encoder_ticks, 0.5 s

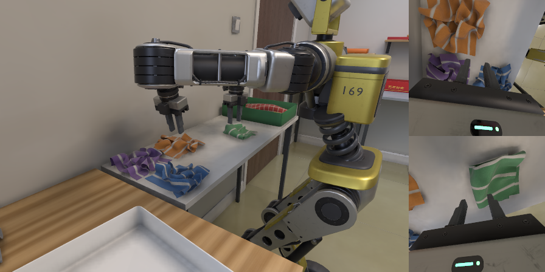R joints 73 41 -82 112 -103 92 81, 397 -140 82, 0 0 -100, -20 -98 0, 47. L joints 95 56 -102 106 -80 71 -40, 433 200 124, 1 -24 -97, -100 -3 0, 31. Torso joints 339. Base. Camera -150 805 413, 57 -75 -35, -79 -61 1
2877,2516,1120,3320,877,3093,2968,47,3132,2681,891,3257,1135,2860,1592,31,339,0,0,2048

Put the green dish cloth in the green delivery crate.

2862,2514,1111,3312,859,3078,2966,47,3132,2681,891,3257,1135,2860,1592,31,339,0,0,2048
